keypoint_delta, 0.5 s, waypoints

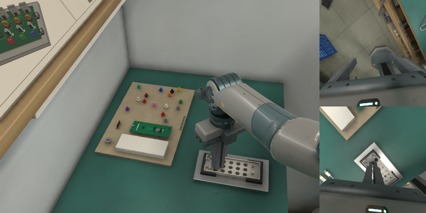R 127 750 620, 0 100 1, 90 -1 45, 5. L 592 461 160, 0 100 0, -76 0 65, 128. Base. Camera 785, -3 65 76, 100 5 0

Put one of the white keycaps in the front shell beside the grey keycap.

R499492500487501493515501506 L500500500
